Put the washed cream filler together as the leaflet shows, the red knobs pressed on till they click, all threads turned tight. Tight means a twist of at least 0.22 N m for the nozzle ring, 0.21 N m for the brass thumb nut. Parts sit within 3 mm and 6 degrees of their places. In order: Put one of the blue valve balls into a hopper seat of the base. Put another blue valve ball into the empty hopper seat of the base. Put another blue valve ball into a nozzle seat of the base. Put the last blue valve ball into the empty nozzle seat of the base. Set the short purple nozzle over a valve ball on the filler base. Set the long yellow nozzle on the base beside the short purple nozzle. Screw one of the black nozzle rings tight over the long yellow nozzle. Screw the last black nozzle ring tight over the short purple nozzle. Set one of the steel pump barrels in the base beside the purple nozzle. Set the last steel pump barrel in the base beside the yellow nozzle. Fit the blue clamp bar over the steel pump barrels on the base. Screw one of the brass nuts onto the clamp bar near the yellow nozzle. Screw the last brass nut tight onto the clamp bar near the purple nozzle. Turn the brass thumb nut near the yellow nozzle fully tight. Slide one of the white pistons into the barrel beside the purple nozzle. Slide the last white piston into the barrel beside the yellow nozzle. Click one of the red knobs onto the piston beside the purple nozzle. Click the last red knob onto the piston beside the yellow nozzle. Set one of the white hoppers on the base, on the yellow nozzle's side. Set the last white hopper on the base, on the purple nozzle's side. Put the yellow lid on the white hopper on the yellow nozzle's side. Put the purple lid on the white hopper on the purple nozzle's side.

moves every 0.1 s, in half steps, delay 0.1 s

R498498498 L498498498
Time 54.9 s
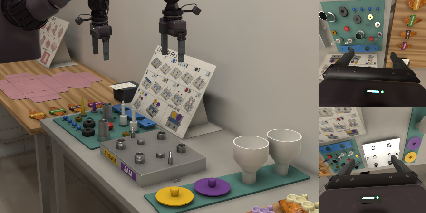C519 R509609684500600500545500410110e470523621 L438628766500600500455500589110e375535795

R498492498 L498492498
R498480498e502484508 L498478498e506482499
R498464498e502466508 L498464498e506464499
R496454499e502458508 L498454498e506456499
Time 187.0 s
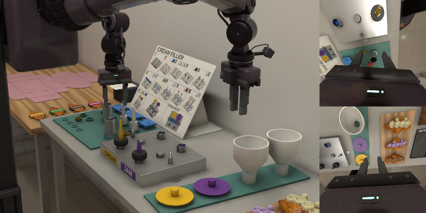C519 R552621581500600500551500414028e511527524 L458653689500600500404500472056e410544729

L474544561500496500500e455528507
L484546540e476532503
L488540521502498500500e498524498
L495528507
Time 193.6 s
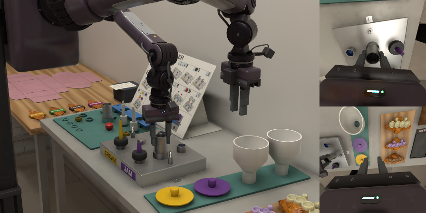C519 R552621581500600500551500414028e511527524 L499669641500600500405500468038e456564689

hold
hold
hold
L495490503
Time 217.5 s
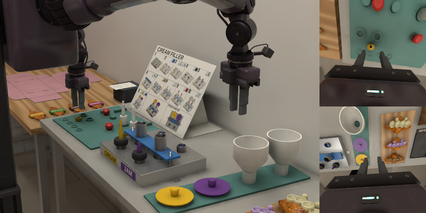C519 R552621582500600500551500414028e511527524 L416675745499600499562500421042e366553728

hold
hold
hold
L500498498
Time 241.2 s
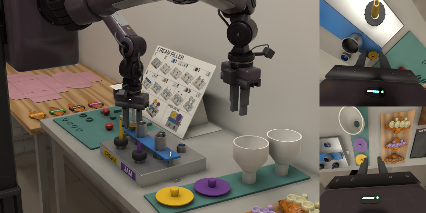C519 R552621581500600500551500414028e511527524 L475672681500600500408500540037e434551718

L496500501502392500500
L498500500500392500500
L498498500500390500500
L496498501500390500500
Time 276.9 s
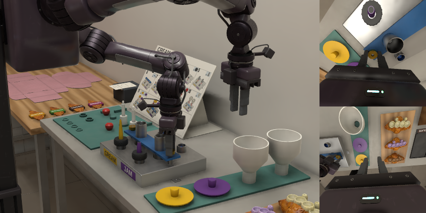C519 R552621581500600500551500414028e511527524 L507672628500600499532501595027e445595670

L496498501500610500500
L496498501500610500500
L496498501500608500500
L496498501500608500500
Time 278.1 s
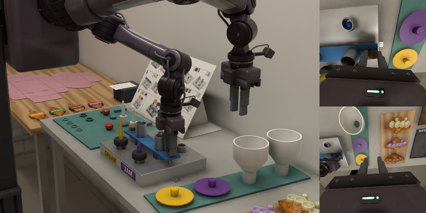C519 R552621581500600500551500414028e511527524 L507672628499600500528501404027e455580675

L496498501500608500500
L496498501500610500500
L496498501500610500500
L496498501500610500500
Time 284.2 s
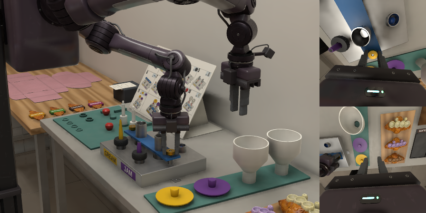C519 R552621581500600500551500414028e511527524 L507672628500600500600500495027e451588674

L496498501500608500500
L496498501500608500500
L496498501500608500500
L496498501500608500500
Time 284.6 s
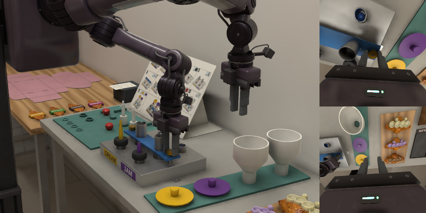C519 R552621581500600500551500414028e511527524 L507672628500600500564500423027e454583675

L496498501500608500500
L496498501500608500500
L496498501500608500500
L496498501500608500500
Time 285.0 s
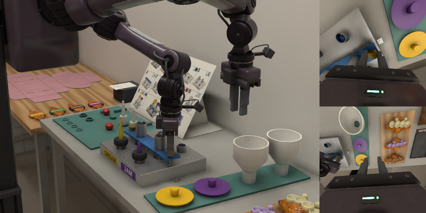C519 R552621581500600500551500414028e511527524 L507672628500600500486500401027e457577675

L496498501500608500500
L496498501500608500500
L496498501500608500500
L496498501500608500500
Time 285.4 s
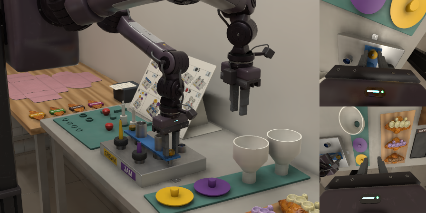C519 R552621581500600500551500414028e511527524 L507672628500600501417500444027e459571674

L496498501500608500500
L496498501500608500500
L496498501500608500500
L496498501500600500500
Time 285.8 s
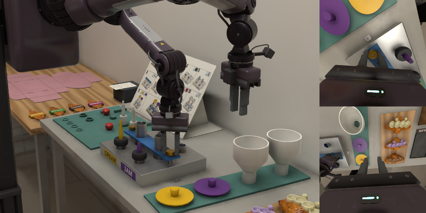C519 R552621581500600500551500414028e511527524 L507672628500600500403500524027e462563672

L496498501500562500500
hold
hold
L496498501500500500500
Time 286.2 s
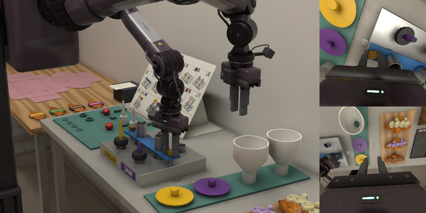C519 R552621581500600500551500414028e511527524 L507672628500600500425500566027e463559670

hold
L496498501500500500510
hold
hold
hold
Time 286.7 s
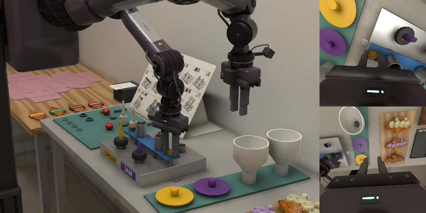C519 R552621581500600500551500414028e511527524 L507673628500600500425500567034e463559670

L498498500500492500500
L498498500500454500500
L496500501500414498500
L496500503500398500500
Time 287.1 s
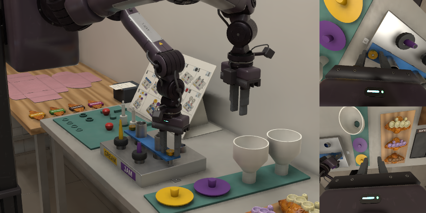C519 R552621581500600500551500414028e511527524 L507672627500600500411500546037e463560671

L496498503500394500500
L496498501500394500500
L496498501500394500500
L496498501502394500500
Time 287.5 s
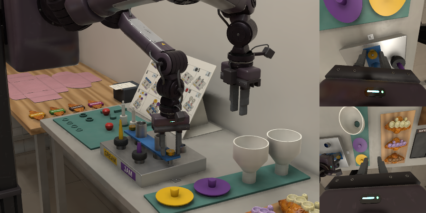C519 R552621581500600500551500414028e511527524 L507672628500600500406500467037e461567674

L496498501502394500500
L496500501500394500500
L496500501500394500500
L496498501500396500500
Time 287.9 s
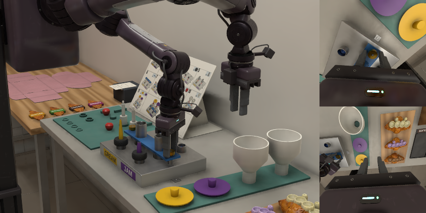C519 R552621581500600500551500414028e511527524 L507673628499600501451500413037e458574674

L496498501500396500500
L496498501502394500500
L496498501502394500500
L496500501500394500500
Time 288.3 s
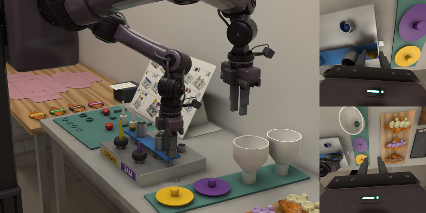C519 R552621581500600500551500414028e511527524 L507672628499600500539501408037e455580674

L498500500500394498500
L496498501502394500500
L496498501500394500500
L498498498500394500500
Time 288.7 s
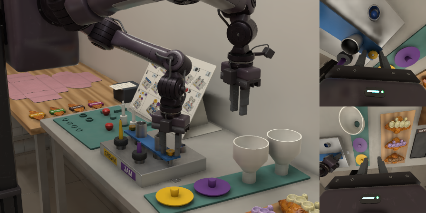C519 R552621581500600500551500414028e511527524 L507673628499600500594501466037e452585674

L496498501500394500500
L496498501500396500500
L496498501500394500500
L496498501502394500500
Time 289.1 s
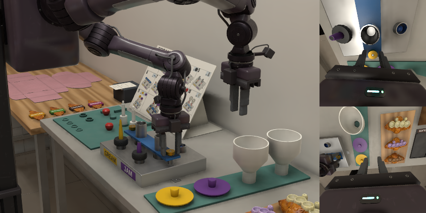C519 R552621581500600500551500414028e511527524 L507673628499600499589501545037e449590673

L498498500502394500500
L498498500500394500500
L496498501500402500462
L496500501500440500500
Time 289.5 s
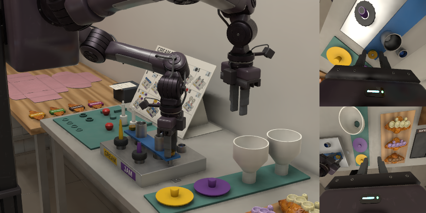C519 R552621581500600500551500414028e511527524 L507672628500600499528501596037e446595670

hold
L496498501500498498500
hold
L496498501500500500500
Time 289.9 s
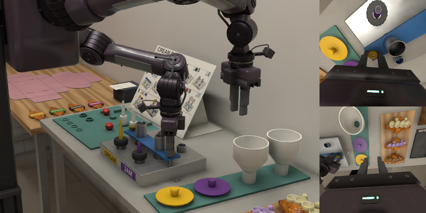C519 R552621581500600500551500414028e511527524 L507673628500600499511501599028e445597669

L496498501500508500500
L496498501500548500500
L496498501500590500500
L496498501500606500500
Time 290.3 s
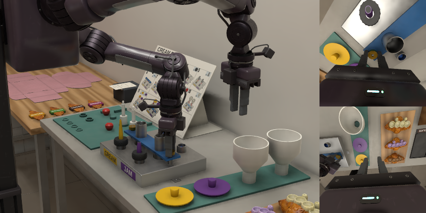C519 R552621581500600500551500414028e511527524 L507673628500600499536501593027e445596670

L496498501500610500500
L496498501500612500500
L496498501500612500500
L496498501500610500500
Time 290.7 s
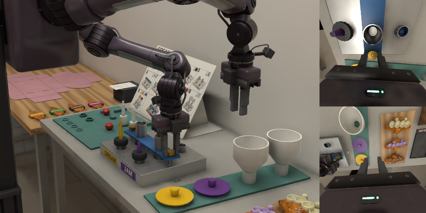C519 R552621581500600500551500414028e511527524 L507673628500600500594500534027e449591672

L496498501500610500500
L496498501500610500500
L496498501500610500500
L496498501500612500500
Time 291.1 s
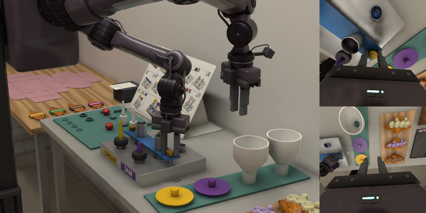C519 R552621581500600500551500414028e511527524 L507673628500600500592500462027e452586674

L496498501500612500500
L496498501500610500500
L496498501500610500500
L496498501500612500500
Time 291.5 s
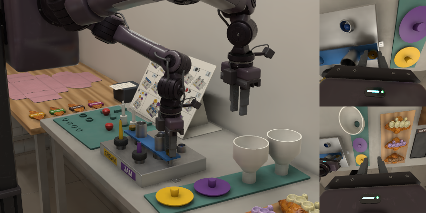C519 R552621581500600500551500414028e511527524 L507673628500600500521500402027e455580674

L496498501500610500500
L496498501500610500500
L496498501500610500500
L496498501500610500500
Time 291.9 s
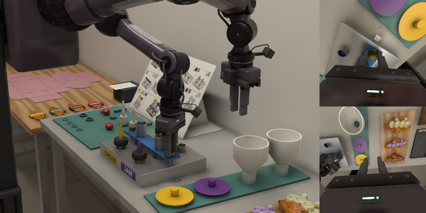C519 R552621581500600500551500414028e511527524 L507673628500600501440501420027e458574674

L496498501500604500500
L496498501500564500500
L496498501500522500500
hold
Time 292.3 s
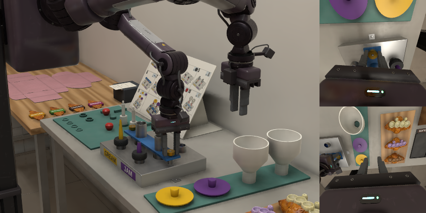C519 R552621581500600500551500414028e511527524 L507673628500600501405500468027e460569674

hold
L496498501500534500500
L496498501500562500500
L496498499500542500500
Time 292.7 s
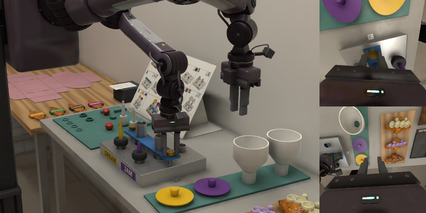C519 R552621581500600500551500414028e511527524 L507673628500600501401500485026e461568673

L496498499500516500500
hold
hold
L496498499500502498511
hold
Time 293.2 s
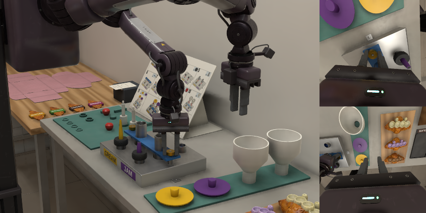C519 R552621581500600500551500414028e511527524 L507673628500600501400500496026e461566673

hold
hold
L498498502500502500500
L499498504
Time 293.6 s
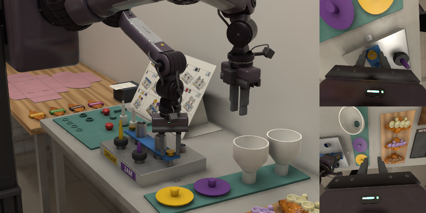C519 R552621581500600500551500414028e511527524 L507673627500600501400501497037e461566673

L498494502
L496480503
L495462505500498500500
L487442517500490500500
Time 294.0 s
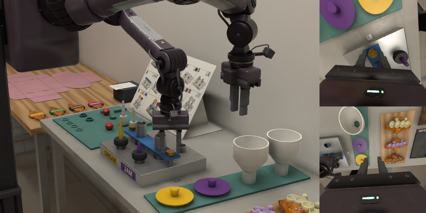C519 R552622581500600500551500414028e511527524 L507670628500600501400500497037e461565673

L478430531500478500505
L467438550500458500500
L458454562500438500500
L458470562500428500500
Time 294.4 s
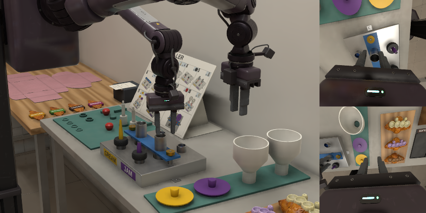C519 R552621581500600500551500414028e511527524 L502657636500600501404501473037e459558685

L463482557500426500500e469496556
L467490550500424500500e476488542
L469492547500424500500e472498541
L469494545500424500500e470492541
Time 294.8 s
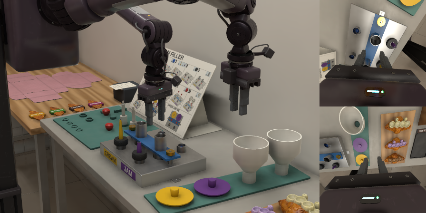C519 R552621581500600500551500414028e511527524 L494653648500600501434501425042e452557699

L469498545500424500500e471492537
L469498547500424500500e469500535
L469500545498424500500
L469502545498424500500
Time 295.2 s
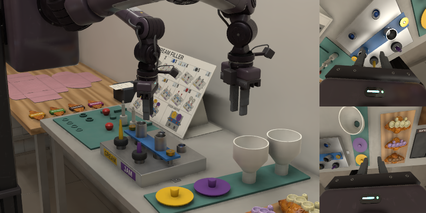C519 R552622581500600500551500414028e511527524 L488652659500600500487500401042e444556709

L467504550500424500500e465500530
L466508552500424500500e463492530
L464512554500426500500e456500532
L460528562500430500500
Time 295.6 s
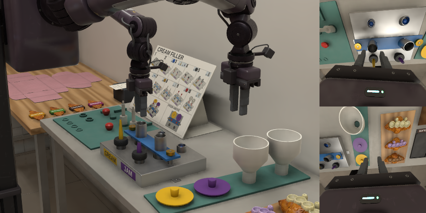C519 R552621581500600500551500414028e511527524 L482654668500600500538500408042e434556717

L458546564500440500500
L469562545500462500500
L485568524500484500500
L493556508
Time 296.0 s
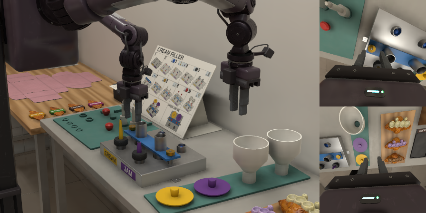C519 R552621582500600500551500414028e511527524 L474665681500600500575500433042e423561723

L496538501502500500460
L498518498502500500460
L498504500500500500460
hold
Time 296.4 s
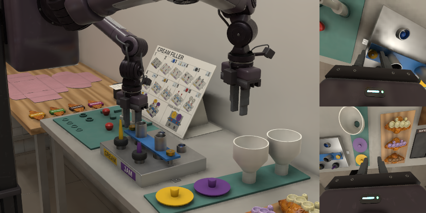C519 R552622581500600500551500414028e511527524 L474673681499600500575501434042e424566721

hold
L496498501500500500472
L496498501500508500500
L496498501500544500500
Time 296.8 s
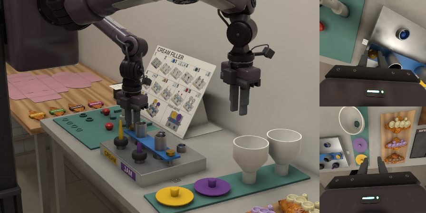C519 R552621581500600500551500414028e511527524 L474673681500600500575500433027e424566721

L496498501500584500500
L496498501500600500500
L496498501500596500500
L496498501500560500500
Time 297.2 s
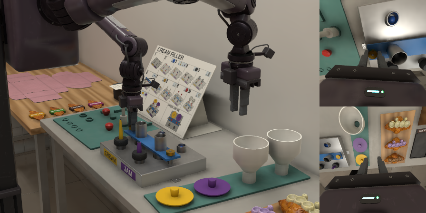C519 R552621581500600500551500414028e511527524 L474673682500600500523500403026e426563721

L496498501500520500500
hold
hold
L496498501500524500500
